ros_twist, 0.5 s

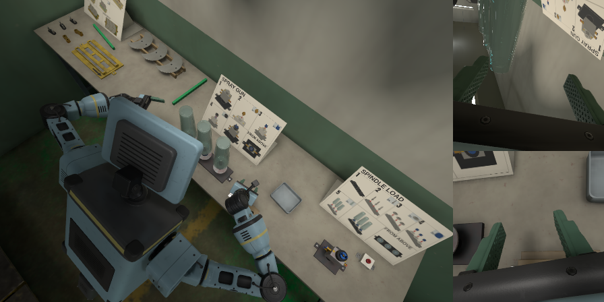R 510 -246 124, 68 10 -72, 14 -99 -1, 60. L 485 346 182, 42 -89 19, 91 42 -2, 94. Base. Camera 134 -333 1190, 37 24 -90, 66 -74 7

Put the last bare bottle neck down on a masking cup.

finished: true
